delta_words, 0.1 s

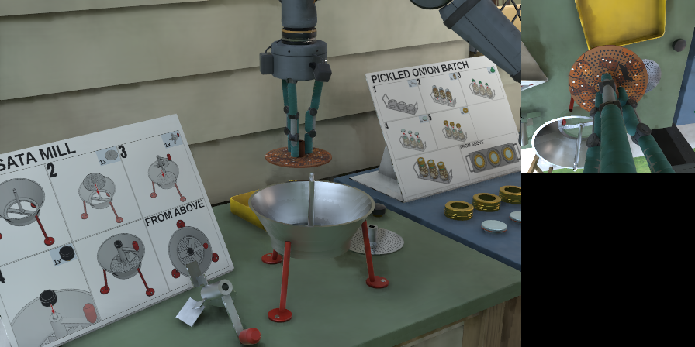R 70 425 1344, 1 100 -1, 37 1 93, 21. Base. Camera 616, 0 34 94, 100 0 0

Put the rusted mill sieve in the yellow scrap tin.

R left 4 down 26 away 47 tipaway 0 close 8 B500500500
